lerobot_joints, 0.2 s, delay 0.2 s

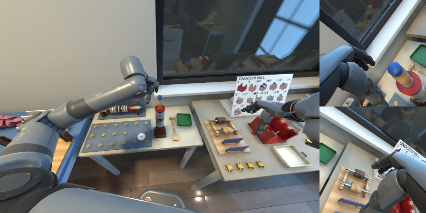R joints 12 147 -32 144 67 -13 72, 453 -343 339, 0 0 -100, 100 0 0, 96, tips 17 -13 122, 29 106 123, 6 107 125, -18 107 121. L joints 43 55 -38 128 45 -87 54, 550 119 339, 0 0 -100, -98 19 0, 81, tips 17 2 124, 28 -95 125, 6 -95 125, -13 -40 67. Torso joints 728. Head 8 47. Camera 129 12 715, 67 10 -73, 15 -99 0
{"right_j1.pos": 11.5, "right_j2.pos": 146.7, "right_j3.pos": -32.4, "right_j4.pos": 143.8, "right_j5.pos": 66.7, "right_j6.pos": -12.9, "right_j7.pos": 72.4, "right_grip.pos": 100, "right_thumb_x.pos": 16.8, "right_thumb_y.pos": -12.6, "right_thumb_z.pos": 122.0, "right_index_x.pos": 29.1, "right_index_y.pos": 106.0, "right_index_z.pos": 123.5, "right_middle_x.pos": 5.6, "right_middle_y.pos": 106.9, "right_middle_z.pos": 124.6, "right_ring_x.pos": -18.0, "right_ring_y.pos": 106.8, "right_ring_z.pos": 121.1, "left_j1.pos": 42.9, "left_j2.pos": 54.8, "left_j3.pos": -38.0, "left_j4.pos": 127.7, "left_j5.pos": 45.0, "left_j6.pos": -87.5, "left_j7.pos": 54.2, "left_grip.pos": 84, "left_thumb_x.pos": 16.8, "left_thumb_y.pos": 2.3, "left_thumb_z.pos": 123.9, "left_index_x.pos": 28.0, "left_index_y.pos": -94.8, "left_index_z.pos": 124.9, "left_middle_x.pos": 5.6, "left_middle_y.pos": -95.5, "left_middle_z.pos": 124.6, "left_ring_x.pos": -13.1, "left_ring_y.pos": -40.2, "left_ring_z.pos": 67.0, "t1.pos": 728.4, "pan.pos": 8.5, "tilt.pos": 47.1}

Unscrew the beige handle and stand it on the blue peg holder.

{"right_j1.pos": 11.4, "right_j2.pos": 146.6, "right_j3.pos": -32.3, "right_j4.pos": 143.8, "right_j5.pos": 66.7, "right_j6.pos": -12.8, "right_j7.pos": 72.3, "right_grip.pos": 100, "right_thumb_x.pos": 16.8, "right_thumb_y.pos": -12.6, "right_thumb_z.pos": 122.0, "right_index_x.pos": 29.1, "right_index_y.pos": 105.9, "right_index_z.pos": 123.5, "right_middle_x.pos": 5.6, "right_middle_y.pos": 106.9, "right_middle_z.pos": 124.6, "right_ring_x.pos": -18.0, "right_ring_y.pos": 106.8, "right_ring_z.pos": 121.1, "left_j1.pos": 45.6, "left_j2.pos": 56.9, "left_j3.pos": -29.0, "left_j4.pos": 122.5, "left_j5.pos": 72.4, "left_j6.pos": -78.3, "left_j7.pos": 15.0, "left_grip.pos": 62, "left_thumb_x.pos": 17.0, "left_thumb_y.pos": -9.3, "left_thumb_z.pos": 123.2, "left_index_x.pos": 26.9, "left_index_y.pos": -83.7, "left_index_z.pos": 124.8, "left_middle_x.pos": 5.6, "left_middle_y.pos": -82.4, "left_middle_z.pos": 124.6, "left_ring_x.pos": -12.9, "left_ring_y.pos": -39.9, "left_ring_z.pos": 67.1, "t1.pos": 728.4, "pan.pos": 8.4, "tilt.pos": 47.1}
